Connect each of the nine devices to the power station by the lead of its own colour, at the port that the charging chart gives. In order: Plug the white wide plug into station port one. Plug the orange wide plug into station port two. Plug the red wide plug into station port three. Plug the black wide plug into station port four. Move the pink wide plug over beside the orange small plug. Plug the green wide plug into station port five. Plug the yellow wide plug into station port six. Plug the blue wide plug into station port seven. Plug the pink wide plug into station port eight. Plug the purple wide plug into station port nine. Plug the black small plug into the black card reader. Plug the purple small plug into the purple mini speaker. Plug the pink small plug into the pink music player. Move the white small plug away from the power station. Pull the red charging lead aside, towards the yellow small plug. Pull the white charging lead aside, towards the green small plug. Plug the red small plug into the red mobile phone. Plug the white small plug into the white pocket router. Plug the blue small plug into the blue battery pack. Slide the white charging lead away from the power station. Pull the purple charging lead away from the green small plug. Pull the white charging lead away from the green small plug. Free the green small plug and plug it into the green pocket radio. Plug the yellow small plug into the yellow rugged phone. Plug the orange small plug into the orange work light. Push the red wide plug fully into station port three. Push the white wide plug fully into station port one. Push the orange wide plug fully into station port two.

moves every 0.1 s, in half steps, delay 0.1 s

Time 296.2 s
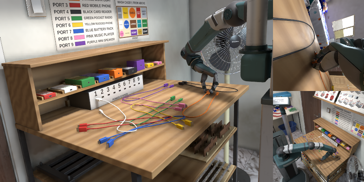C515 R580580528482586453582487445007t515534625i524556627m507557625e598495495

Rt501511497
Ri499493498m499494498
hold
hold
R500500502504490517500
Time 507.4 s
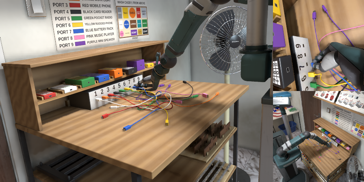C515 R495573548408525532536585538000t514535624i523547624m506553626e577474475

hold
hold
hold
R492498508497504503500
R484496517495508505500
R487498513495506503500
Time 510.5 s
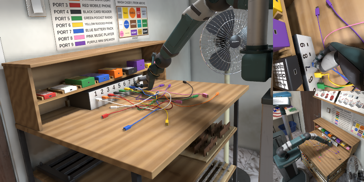C515 R490573553409524534536587535000t514538623i522546624m501553626e575480476

R490500506
hold
hold
hold
hold
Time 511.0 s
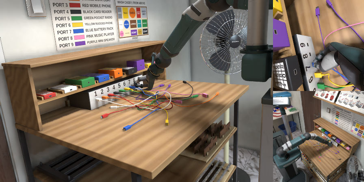C515 R490573552409524534535587535000t514538623i522546624m501553626e575480476

hold
R488500506495506505500
R489502504489512510500
R487502503489516512500
R487502503489514512500
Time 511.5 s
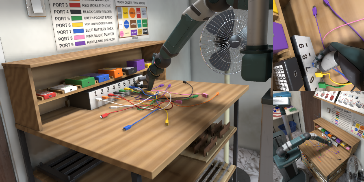C515 R490573552410521539533590527000t514538623i522546624m501553626e575480476

R488498506492510508500
R490498508497504503500
R491498510505496497500
R493498513510488492500
R491500512511486490500
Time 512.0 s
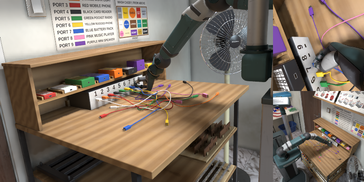C515 R490573553410521539533590528000t513538623i522546624m501553626e575480476

R491500510511486490500
R490500508508490494500
hold
hold
R491500504
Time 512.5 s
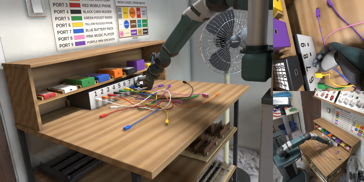C515 R490573553409524534536587535000t514539623i522546624m501553626e575480476

R495500503t504518493m505487494
R502500499
R507500497t503516494i499493497m503487493
Rt502516494
R504500499
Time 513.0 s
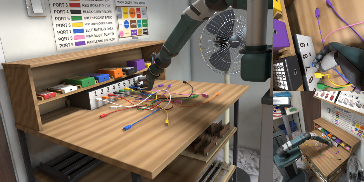C515 R490573553409524534535587535000t516538623i523546624m507555627e575479476

Rt501515494i498494498m499487493
hold
R502500500
R497500503
R495500505t501509497i499497499m498493497
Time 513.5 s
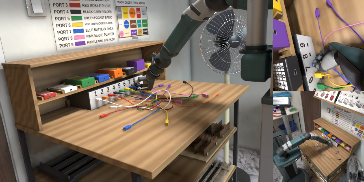C515 R490573553409524534536587534000t515537623i522546624m508554627e575480476

R498500501t500501500i500501500m500499500
R500498500t500498500i500503501m500502500
Rt501496500i501508502m501504500
Rt501490500i502516501m500512498
R500500500i502519500m500512498
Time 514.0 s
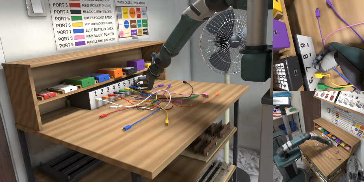C515 R490573553409524534536587534004t515534624i522548625m508558627e575480476

Rt500497500i501516499m499508498
Ri500508499m499505499
R506504499t499502501i500501501m498504500
R514504495
R525502491500502500500m499504501
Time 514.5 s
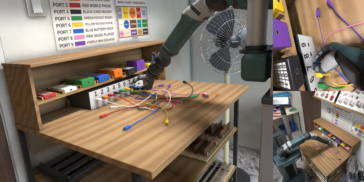C515 R490572553409524534535587535021t515529624i524565626m506564624e576479476

R536498486
R544488486498504500500
R548476489498506500500m500503501
R545470492
R536472496500504500500m501498501
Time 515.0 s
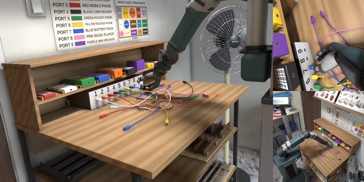C515 R501568550410524537537587533022t515529625i524564626m506568625e580468476

R523482497m501497500
hold
R502496500
hold
hold
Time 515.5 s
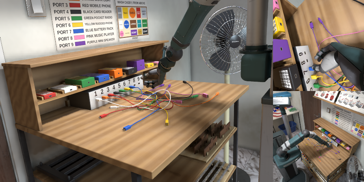C515 R504566550411524538537587533020t515529625i524564626m507565625e581465475

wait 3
R500486500t500497500i500503500m500503500
R500472500
R500464498
R502466499
R500478500
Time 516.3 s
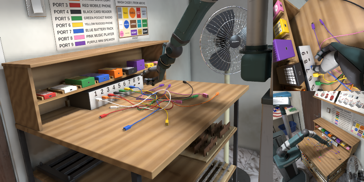C515 R504560550411524538537587533026t515526625i524567626m507568625e583460474

hold
hold
hold
B501500500
B508500500
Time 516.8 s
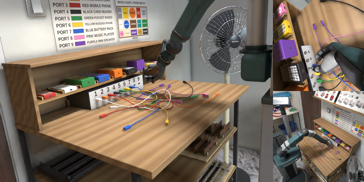C515 R504558550411524538537587533026t515526625i524567626m507568625e583459474

B521500500
B535500500
B548500500
B557500500
R500498500 B561500500
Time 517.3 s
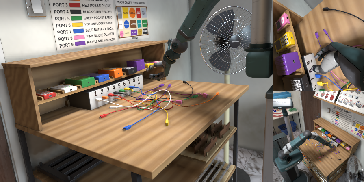C515 R516558565411524538537587533026t515526625i524567626m507568625e595459489

B561500500
B557500500
B549500500
B538500500
B524500500
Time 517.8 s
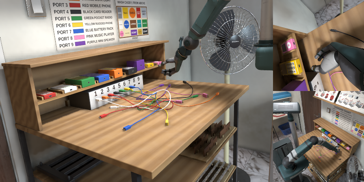C515 R532558586410524538537587533026t515526625i524567626m507568625e609459507

hold
hold
hold
hold
hold
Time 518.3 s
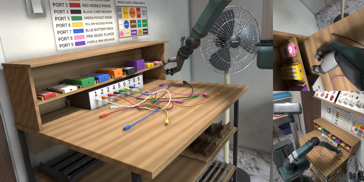C515 R534558589410524538537587533026t515526625i524567626m507568625e613459512

hold
R505500487506490493500
R514500475514480485500
R520500457522466476500
R525498446528456469500
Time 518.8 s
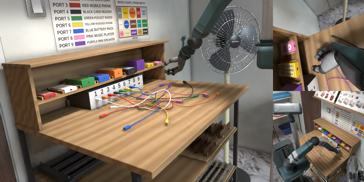C515 R536559584409530528540580545026t515526625i524567626m507568625e614456511

R526500440531452466500
R527498438531450466500
R527500438532450468500
R527500438532450468500
R524500440530450468500
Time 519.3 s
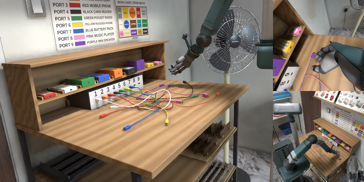C515 R544559567415553500531550581026t515526625i524567626m507568625e617447506

R524498440530450468500
R524498440530450468500
R524500440530448468500
R522500440530448468500
R522500440530448470500
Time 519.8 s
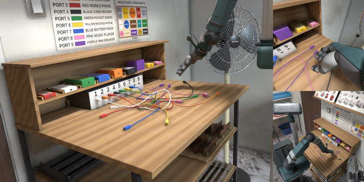C515 R552560551439577484499520598026t515526625i524567626m507568625e620440501

R525500438530448470500
R525502438530448470500
R524500440529448472500
R524502440529446472500
R524502440529446472500
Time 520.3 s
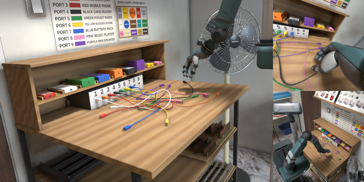C515 R560561536469594486456499590026t515526625i524567626m507568625e622434494

R524502440529446474500
R526502440531446474500
R526502440531446474500
R528504441530446476500
R528504443528448478500
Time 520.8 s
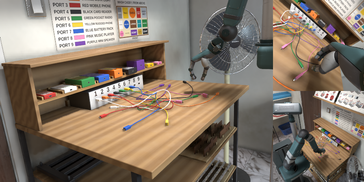C515 R568562522495600505418493556026t515526625i524567626m507568625e624430488

R523504454523456481500
R514502466518468486500
R506500481508482494500
R502500492502494499500
hold
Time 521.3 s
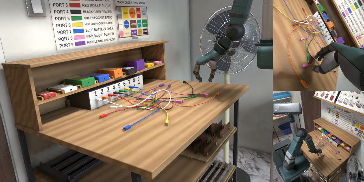C515 R572562516502598518406496534026t515526625i524567626m507568625e625428484

hold
hold
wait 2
R501504494506492499500
R503512488516482502500
R504520484528472504500
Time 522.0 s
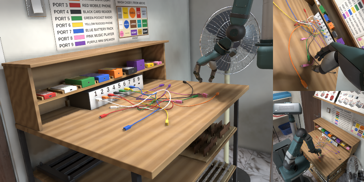C515 R573563515500597523404494528026t515526625i524567626m507568625e623429484

R505526481536464504500
R505530477540462503500
R505532479540466503500
R502540490532476503500
R500546502520486503500
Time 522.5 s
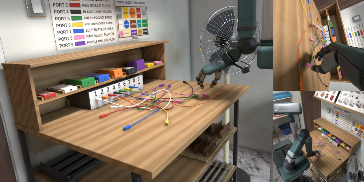C515 R573571511486585551401487496026t515526625i524567626m507568625e611440488

R495548511510496502500
R497542514504500501500
R498530510
R499518506500502500500t500507500i500494500m500495500
hold
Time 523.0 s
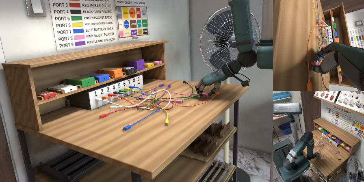C515 R572580514485582555401486494025t514527625i524566626m507567625e604450493

Rt501507500i500493500m500494500
Rt501506500i500492499m500494500
R502504500t500505500i500491499m500494500
Rt500505500i500491499m500494500
Rt500500499i500492499m500500499
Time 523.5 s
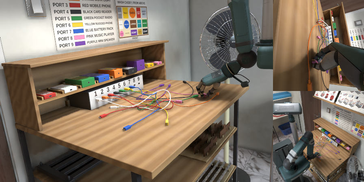C515 R572580514485582555401485494009t515536625i524560627m507559626e604450493

Ri500491499
Rt500505498i499495498m499496498
Rt501510498i498493497m499494499
Rt501512497i498493496m499493498
hold
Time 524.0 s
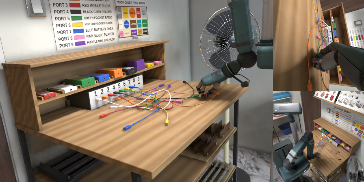C515 R572580514484582555401485494006t515537624i524557626m506558625e604450493

Ri499494498
hold
hold
R500494500t501514495i499491497m500492497
R496480501t501515495
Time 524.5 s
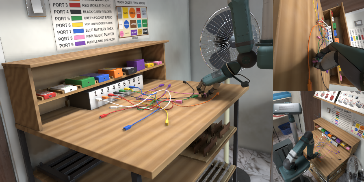C515 R572580514485582555401486494005t515537624i524557626m506558625e604450493

R487460501500498500500t501513496i499492497m500493497
R479448501t501511497i498494498
R464444506500496500500
R448444510m499494497
R437444514500496500500
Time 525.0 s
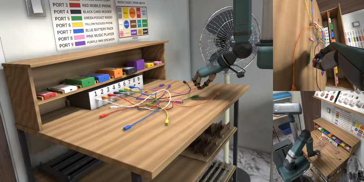C515 R564567516484582555401486492005t515537625i524557626m506557625e612438487

R428446516500496500500
R424452517500496500500
R423460521500496500500
R420472526
R419482532
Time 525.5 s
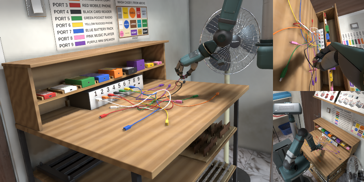C515 R545556521482582554402487488005t515537625i524557626m506557625e615434483

R416488534t500513495i499494498
R420494537500500500500t500514495m500493497
R428508543t500516495i499493498m500492497
R441526550500504500500t501516494
R452542555m500491496
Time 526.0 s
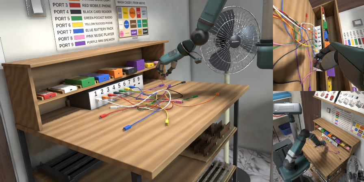C515 R527556531483582554401487489005t515537625i524557626m506558626e610440486

R461548554500506502500i498492497
R471544547
R480532534501504502500
R492516519
Rt500513495i499494498m499492496
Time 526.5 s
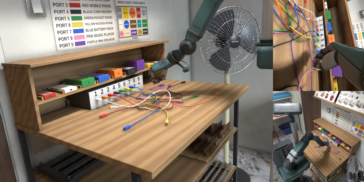C515 R518566543485582555401486493005t515537624i524556626m507558626e602455494

R500500500t500511496i499495498
hold
Ri499496499m499493497
R498508500t500511497m499494497
R496526499500498498500
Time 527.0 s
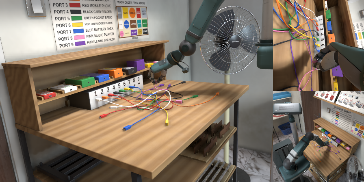C515 R518567543485582555401486493005t515537624i524557626m507557625e601455494

R492546500499500498500t500510497
R488562499495502497500
R485558501484508496500t500509497
R489538504468520495500
R492516506458532494500t500510497
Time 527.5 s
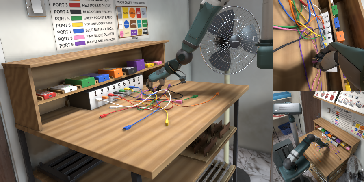C515 R515580543491589546401489501005t515536624i524557626m507557625e597465496

R497504505454538495500t500511497
R497504505453544499500t501510497
R499504506454548502500t502511497
R501504506459550509500t502512496
R503502507463552516500
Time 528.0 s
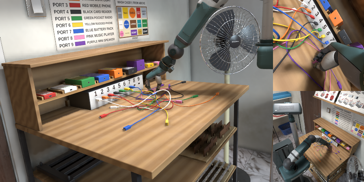C515 R515580543500600508409497542005t513536625i524556626m507557625e597468498

R503502505468552523500t503512496
R503502503471550528500t503510497
R506502501475548535500t503511497
R506502499478546542500t503512496m499493497
R506502499481542547500i499495498
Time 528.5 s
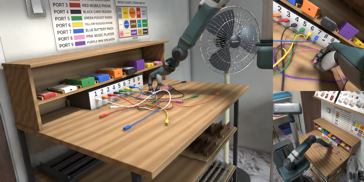C515 R515580544476596489434492575005t514537624i524557626m507557625e599467500

R507506497482538551500
R505508497485532556500
R505510497488528559500
R501510496490522559500
R497510495493516558500
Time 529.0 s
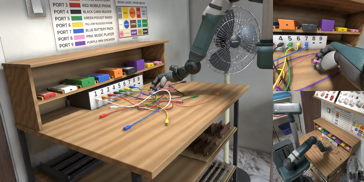C515 R514580543427568490469480593005t516538624i524558626m506557625e597474502

R489508493494510550500
R485506492497504532500t500511497i499493498
R485504494498500516500
hold
hold
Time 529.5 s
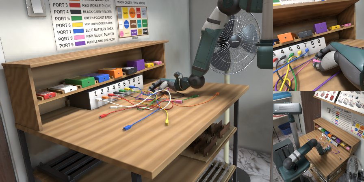C515 R510580542412548492478477595005t516537625i525558627m506557624e594484502

hold
Rt499506498i499496499m500497499
Rt500501500i500499500m500499500
Rt500498500i500502500m500502500
Rt500496500i500504500m500504500
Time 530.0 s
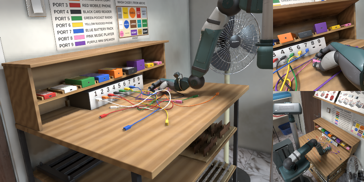C515 R510580542412548492478477595007t516536625i525559627m506558625e594484502

Rt500493500i500508499m500508500
Rt500494499i499506499m500508500
Rt499496500i499503499m500503501
Ri499499500
R502500500502500499500m500498500
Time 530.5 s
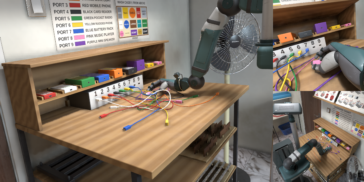C515 R510580542412548492478477595021t516530624i524565626m506566625e594484502

R505500503506498491500i500499500
R507500504507498489500t499506500i500493500m500494500
R506500501504498493500i500493499m500495500
Ri500493499m500495500
Rt499506500i500493500m500494500
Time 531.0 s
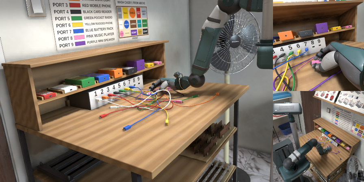C515 R512581543415553493476474594010t516534625i524558625m506560625e595482502

Rt499501500i500499500
Rt499502499i499499499m500499499
Rt500509497i499497498m500497498
Rt501516494i498493497m499494496
Rt501520493i498491497m499491496
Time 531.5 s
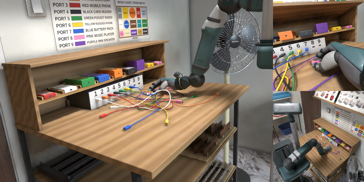C515 R511581543415553493476474594007t516536625i524557625m507558626e595482502

Ri498491497
R500488502t501516494m499491496
R500462502t501515494
R500450500500500500500t500512496i499494498m500492496
R500466500t500508497i499497499m500493497
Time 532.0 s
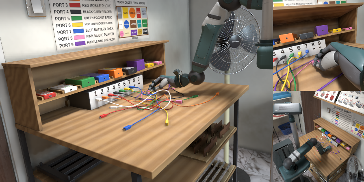C515 R511576543415553493476474594000t517540623i523553624m505557625e595479502

Rt499508497
R500500500
Rt499510497m500493497
R505496505
R512490517500504500500
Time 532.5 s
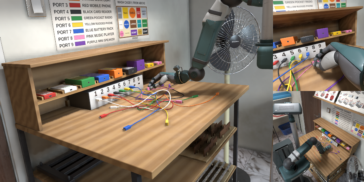C515 R512573543415553493476474594001t516539624i523553625m506557625e596475501

R525480533500506500500
R539470546500510500500
R542468551500510500500
R535474543500510500500
R524484530
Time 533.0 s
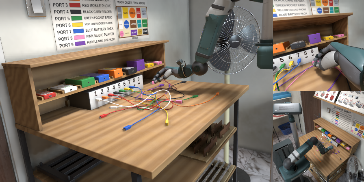C515 R519567553415553499483474595001t516539624i523553625m506557625e600470505

hold
R503498505
R502500500500500500500
hold
Rt498510496 B498500500
B489500500
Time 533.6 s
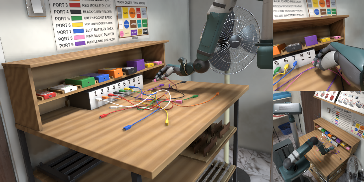C515 R522566556415553501485474595001t516539624i523553625m506557625e602468506

B475500500
B461500499
B450500499
B442500499
B437500499
